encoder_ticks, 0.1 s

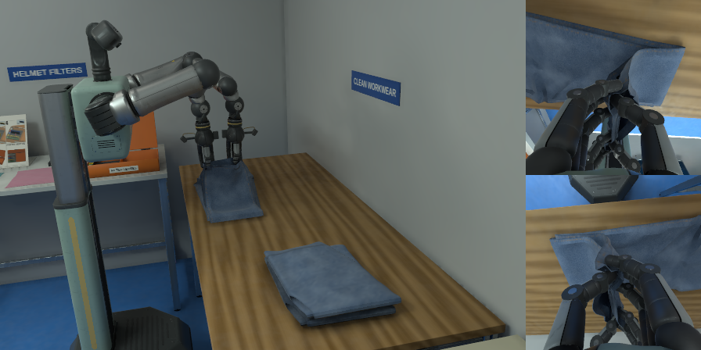R joints 110 3 -105 109 -71 12 106, 413 47 984, 4 0 -100, 0 100 0, 0, tips 0 -4 141, 23 -3 142, 0 14 148, -23 2 144. L joints 110 13 -113 92 -72 21 -103, 528 50 985, -5 1 -100, -1 -100 -1, 0, tips 0 4 142, 23 3 142, 0 -13 148, -23 -1 144. Torso joints 752. Base. Camera 249 -1849 1558, 19 93 -32, 98 -22 -5
3298,2084,852,3292,1238,2180,3255,0,0,-4,141,23,-3,142,0,14,148,-23,2,144,3294,2201,762,3096,1227,2286,877,0,0,4,142,23,3,142,0,-13,148,-23,-1,144,752,0,0,2048

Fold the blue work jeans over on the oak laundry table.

3299,2113,850,3321,1236,2174,3254,0,0,8,134,23,-3,141,0,-3,141,-23,-4,141,3290,2175,769,3076,1225,2290,886,0,0,-10,134,23,3,142,0,4,142,-23,4,141,752,0,14,2048
